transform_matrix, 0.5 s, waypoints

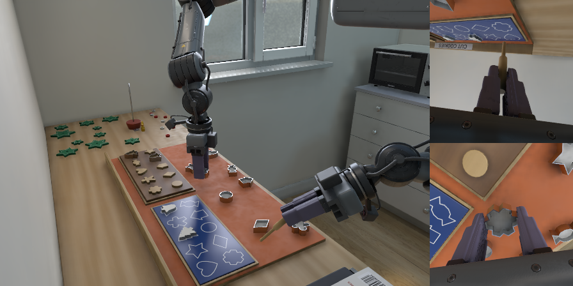R 387 -267 65, 0 0 -100, -66 -75 0, 41. L 374 90 125, 74 -45 -50, 52 86 1, 11. Base. Camera 744 485 499, -44 -81 -39, -88 48 -3
right matrix: 0.751 -0.660 -0.004 0.387 -0.660 -0.751 -0.002 -0.267 -0.002 0.004 -1.000 0.065; gripper: 0.041
left matrix: -0.424 0.518 0.743 0.374 0.262 0.856 -0.446 0.090 -0.867 0.006 -0.499 0.125; gripper: 0.011
base: 0.000 0.000 0.000

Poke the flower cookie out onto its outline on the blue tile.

right matrix: 0.803 -0.595 0.001 0.424 -0.595 -0.803 0.004 -0.124 -0.002 -0.004 -1.000 0.066; gripper: 0.031
left matrix: -0.425 0.518 0.742 0.388 0.263 0.855 -0.447 0.077 -0.866 0.006 -0.500 0.121; gripper: 0.000
